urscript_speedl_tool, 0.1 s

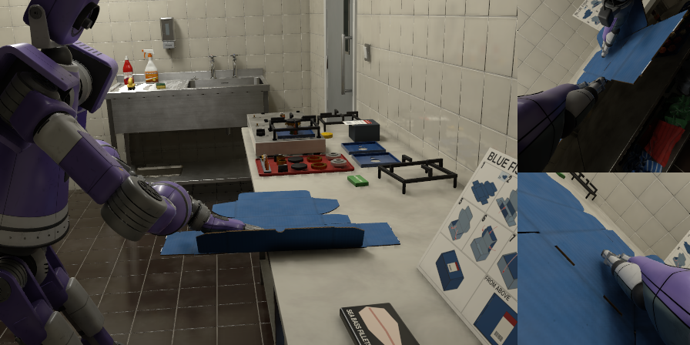R -70 590 1267, 27 96 -8, 94 -25 21, 29, tips 55 104 75, 27 144 97, 4 153 102, -18 145 97. L -266 573 1471, 31 94 15, -92 26 30, 29, tips 56 -104 74, 27 -144 97, 5 -153 102, -18 -145 97. Base. Camera 1420, -1 28 96, 100 4 0

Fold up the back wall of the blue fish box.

speedl(in_tool([0.009, -0.019, 0.059, 0.00, 0.00, 0.00]), a=5) # right
rq_move(177) # right
set_thumb([0.000, 0.000, 0.000]) # right
set_index([0.000, 0.000, 0.000]) # right
set_middle([0.000, 0.000, 0.000]) # right
set_ring([0.000, 0.000, 0.000]) # right
speedl(in_tool([0.045, 0.074, 0.142, 0.01, -0.04, -0.04]), a=5) # left
rq_move(178) # left
set_thumb([0.000, 0.000, 0.000]) # left
set_index([0.000, 0.000, 0.000]) # left
set_middle([0.000, 0.000, 0.000]) # left
set_ring([0.000, 0.000, 0.000]) # left
set_base([0.000, 0.000, 0.00])
